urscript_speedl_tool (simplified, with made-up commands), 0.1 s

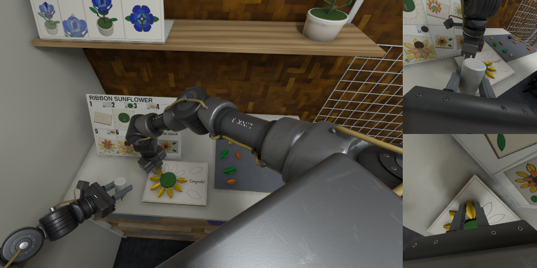R -202 744 389, 1 100 0, 63 -1 78, 22. L -284 640 270, 56 42 71, 79 0 -62, 36. Base. Head -29 51. Camera 774, 0 78 63, 100 0 0

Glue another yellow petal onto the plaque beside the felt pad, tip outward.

right: speedl(in_tool([0.004, 0.002, 0.004, 0.03, 0.02, 0.00]), a=5)
right: rq_move(224)
left: speedl(in_tool([0.000, 0.000, 0.000, 0.00, 0.00, 0.00]), a=5)
left: rq_move(192)
set_base([0.000, 0.000, 0.00])
set_head([0.00, 0.00])
